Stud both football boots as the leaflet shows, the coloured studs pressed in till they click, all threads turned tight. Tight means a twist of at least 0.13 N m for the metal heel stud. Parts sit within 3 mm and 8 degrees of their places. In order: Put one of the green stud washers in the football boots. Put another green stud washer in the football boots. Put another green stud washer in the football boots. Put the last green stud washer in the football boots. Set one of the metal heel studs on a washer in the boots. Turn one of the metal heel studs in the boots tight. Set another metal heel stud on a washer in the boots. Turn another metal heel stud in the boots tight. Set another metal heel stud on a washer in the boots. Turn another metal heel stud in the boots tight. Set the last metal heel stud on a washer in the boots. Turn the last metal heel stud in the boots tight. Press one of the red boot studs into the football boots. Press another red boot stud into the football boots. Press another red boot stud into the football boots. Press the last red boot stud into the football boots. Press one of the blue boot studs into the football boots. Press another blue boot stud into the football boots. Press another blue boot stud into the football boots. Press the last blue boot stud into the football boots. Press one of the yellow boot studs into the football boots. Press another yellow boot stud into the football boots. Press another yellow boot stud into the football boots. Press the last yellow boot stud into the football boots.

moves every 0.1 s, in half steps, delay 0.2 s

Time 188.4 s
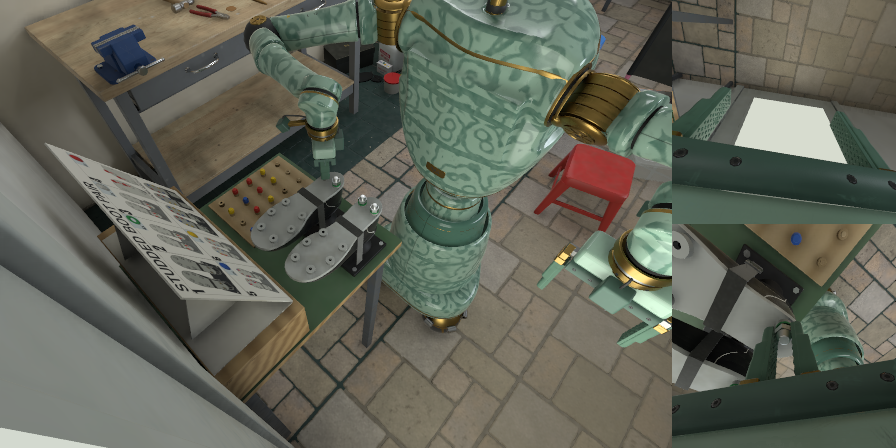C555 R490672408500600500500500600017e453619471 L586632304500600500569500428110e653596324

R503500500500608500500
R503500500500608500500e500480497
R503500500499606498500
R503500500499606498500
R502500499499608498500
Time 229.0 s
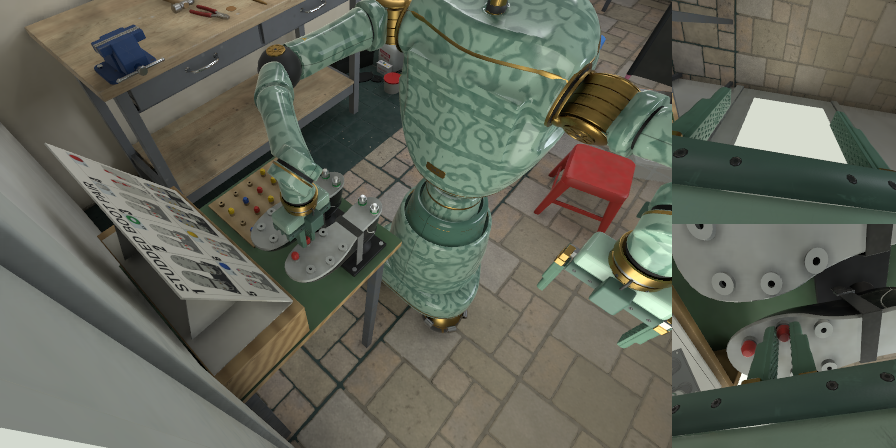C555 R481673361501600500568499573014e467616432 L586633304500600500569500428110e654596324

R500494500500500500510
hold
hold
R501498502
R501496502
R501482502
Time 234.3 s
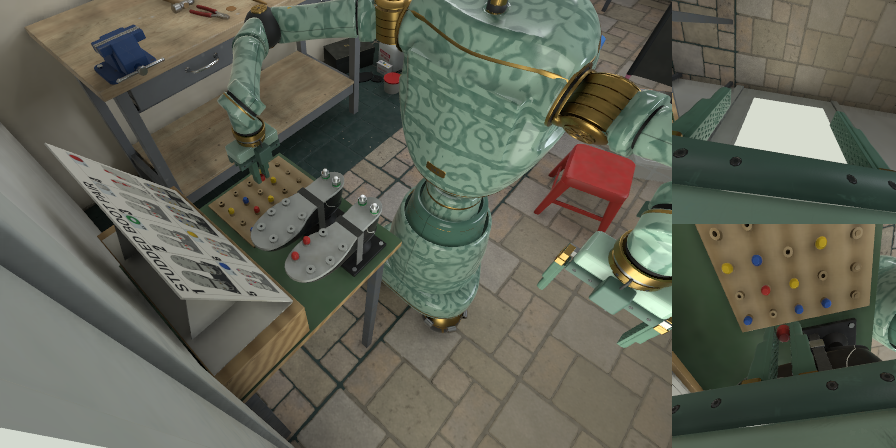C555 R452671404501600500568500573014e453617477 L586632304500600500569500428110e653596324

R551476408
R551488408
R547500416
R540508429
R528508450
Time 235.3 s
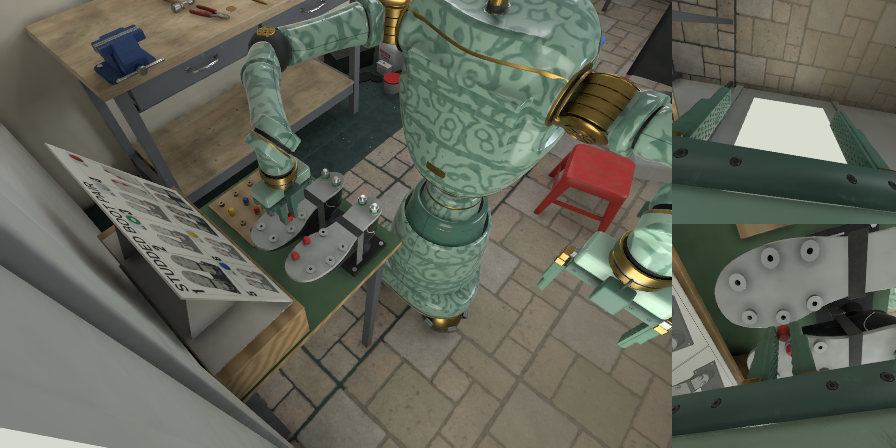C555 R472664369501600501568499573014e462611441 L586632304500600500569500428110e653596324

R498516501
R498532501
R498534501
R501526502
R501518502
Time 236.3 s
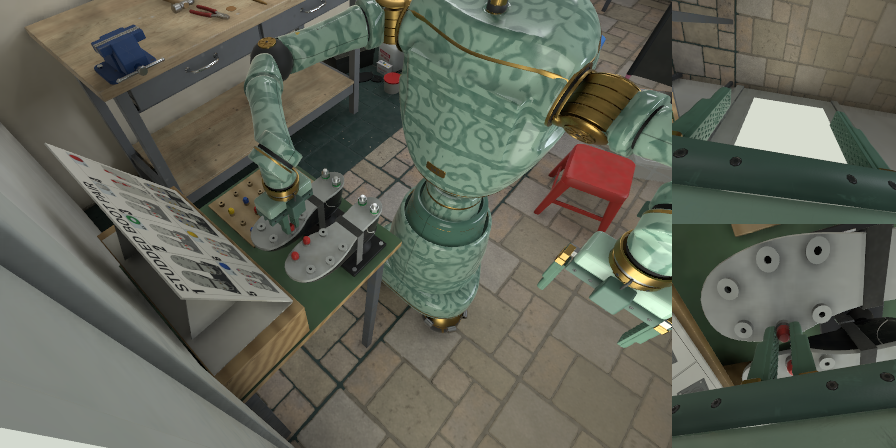C555 R472673369501600500568499573014e462617441 L586632304500600500569500428110e654596324

R501520502
R500518500
R500506500
R500496500
R500494500
hold
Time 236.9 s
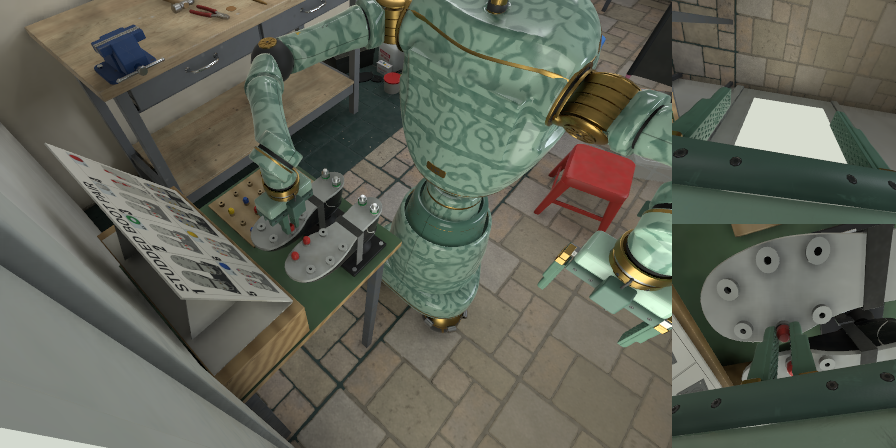C555 R472673369501600501568499573014e462617441 L586633304500600500569500428110e653596324

R502492499
hold
R502492499498500501510
hold
R501496502500500500500
hold
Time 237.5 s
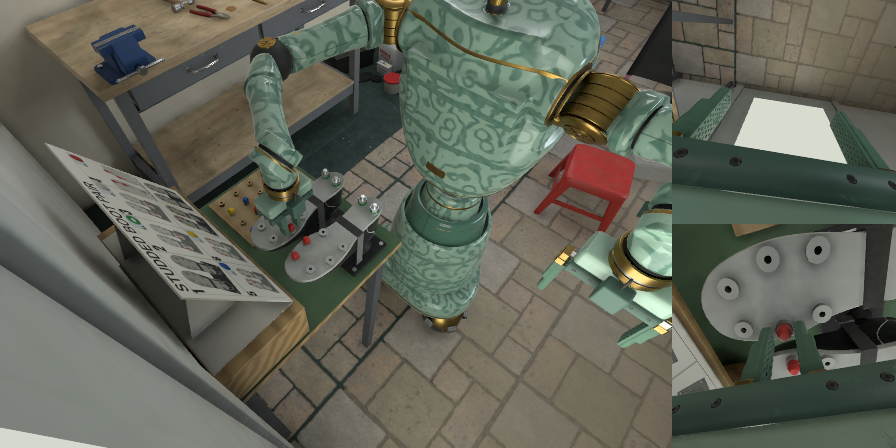C555 R472672369500600500568500573024e462617441 L586632304500600500569500428110e653596324

R498498501
R500480500
R498460504
R482448526
R461448551500500500504
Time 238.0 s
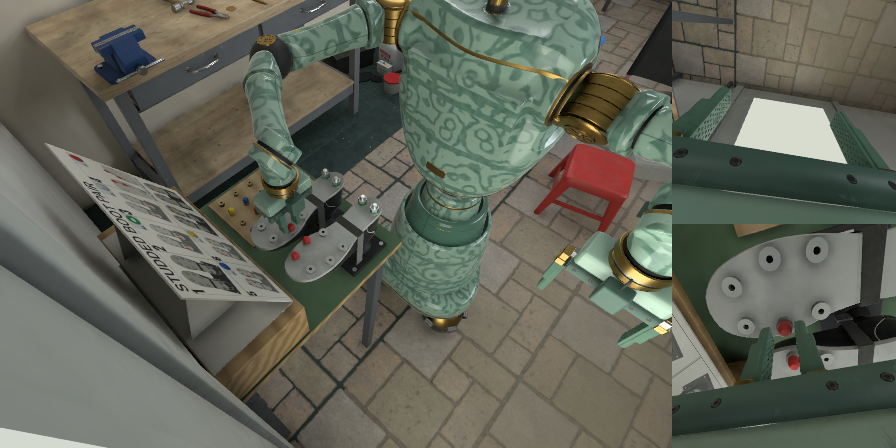C555 R472670369500600500568500573024e462616441 L586632304500600500569500428110e654596324

R443468571
R436494582
R434516586
R436532582
R445554570
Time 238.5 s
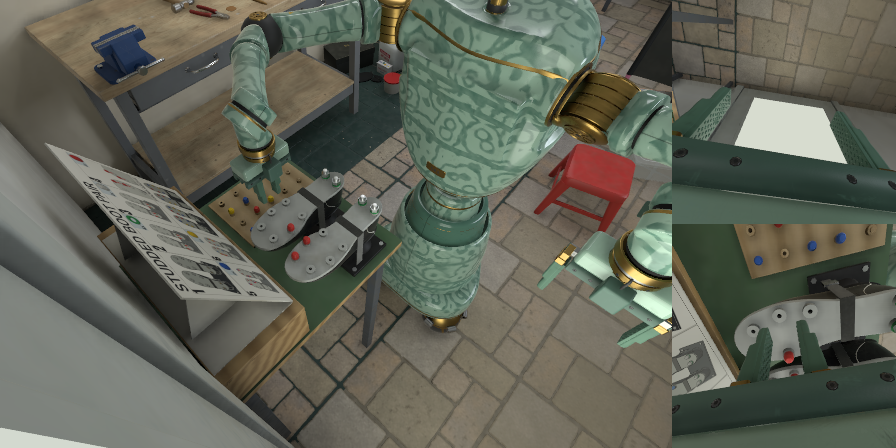C555 R459662385500600500568500573028e456611455 L586632304500600500569500428110e653596324

R457576556
R464592546
R472594536
R477590529
R482576523
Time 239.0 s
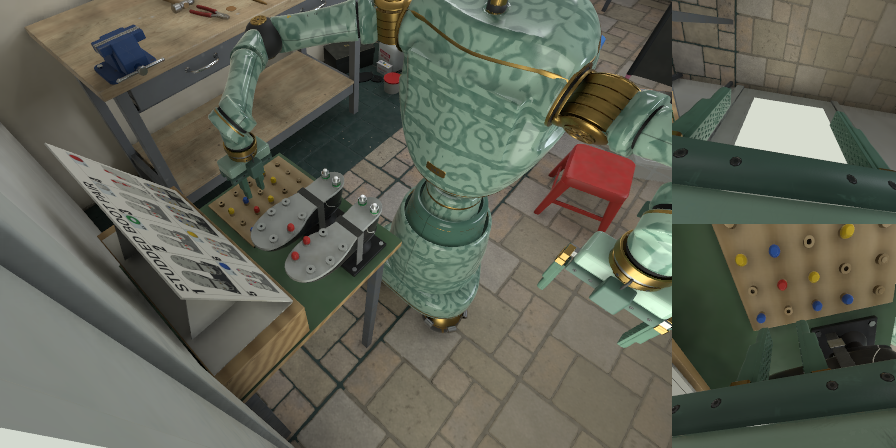C555 R446681400501600500568499573028e453621472 L586632304500600500569500428110e654596324

R487556517
R494532509
R500514503
hold
R501500502
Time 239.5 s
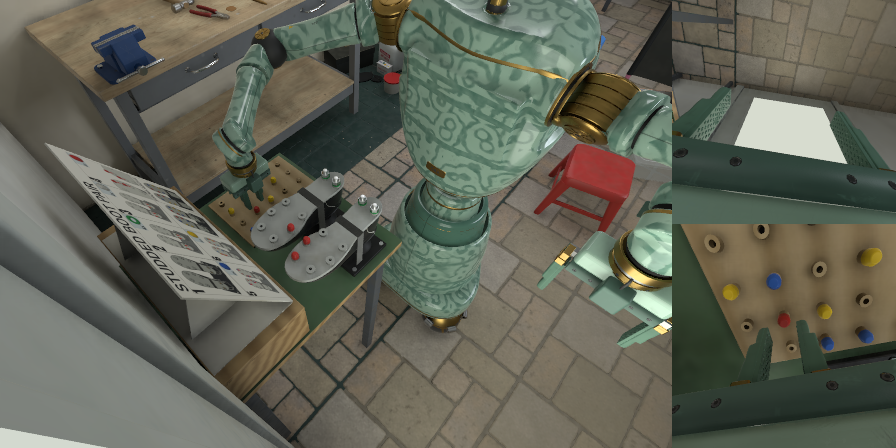C555 R443696405501600500568499573028e455630476 L586632304500600500569500428110e654596324

hold
R500502500
R500516500
R500530500
R501530502e502508496
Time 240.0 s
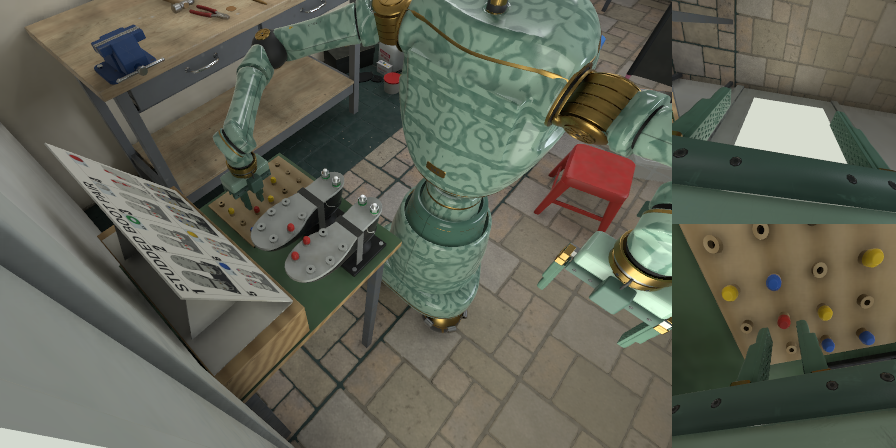C555 R442697405501600500568500573028e455630476 L586632304500600500569500428110e653596324

R501520502
R500512500
R500508500
hold
hold
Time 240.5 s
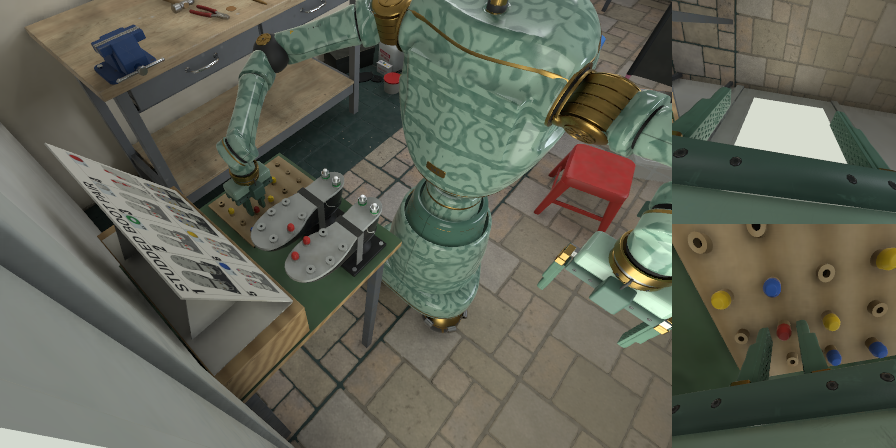C555 R443703405501600500568500573028e455633475 L586632304500600500569500428110e653596324

R503500500500500500472
hold
hold
R500498500
R500496500
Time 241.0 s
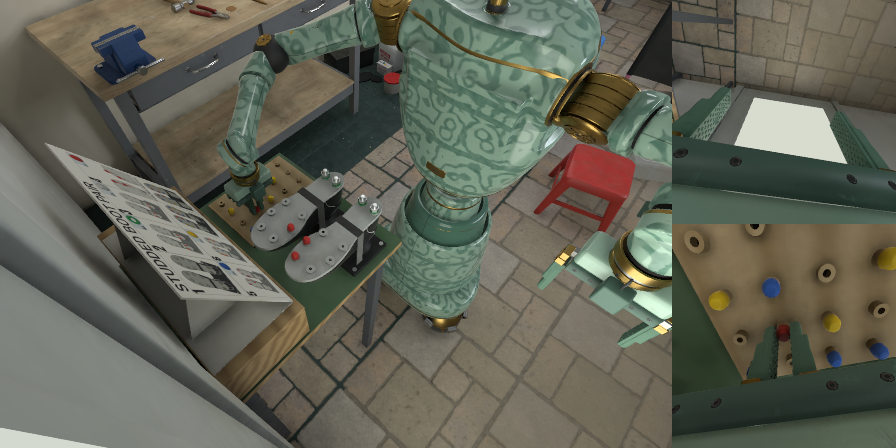C555 R443704405501600500568500573014e455633475 L586632304500600500569500428110e654596324

R500488500
R501476502
R502454499
R504432492
R510416480
R515412469
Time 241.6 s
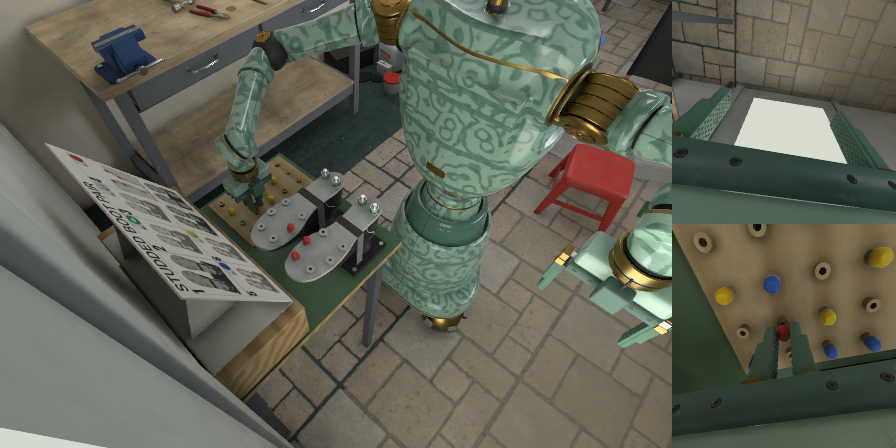C555 R443699405500600500568500573014e455631475 L586632304500600500569500428110e654596324

R517412465
R518412464
R522418456
R527426445
R532446432
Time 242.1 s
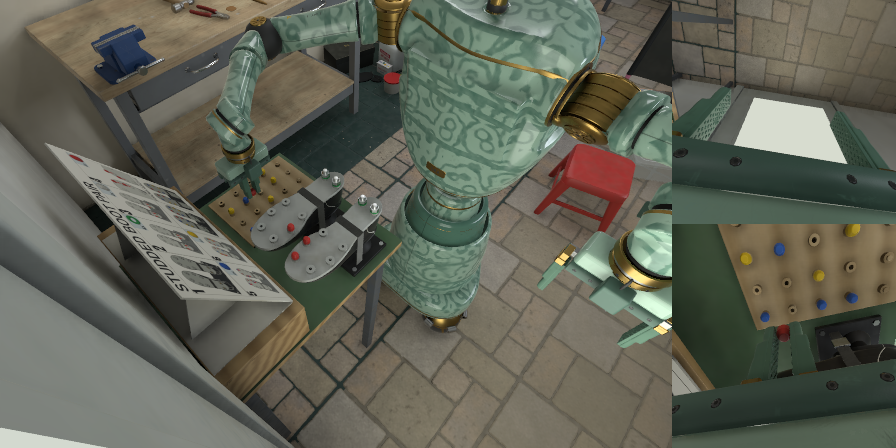C555 R446676397500600500568500573014e453620470 L586633304500600500569500428110e653596324

R538464423
R540480416
R540490416
R538500423
R533508436
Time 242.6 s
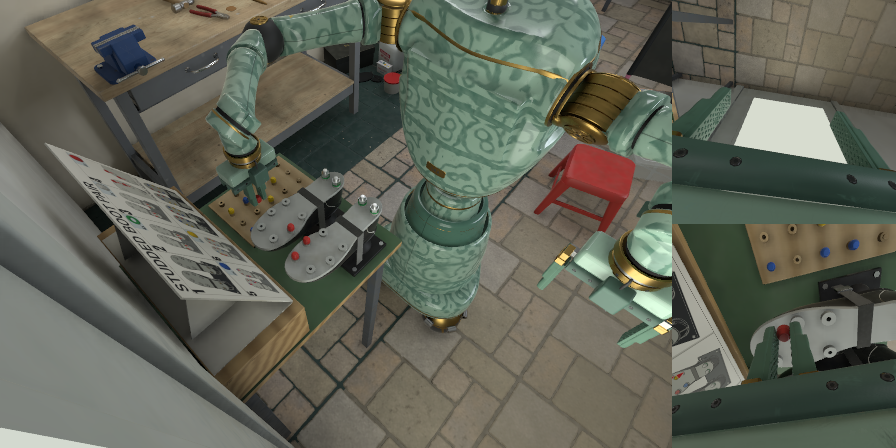C555 R455663378501600501568499573014e457612450 L586632304500600500569500428110e653596324

R524510455
R513506473
R506502488
hold
R500500500
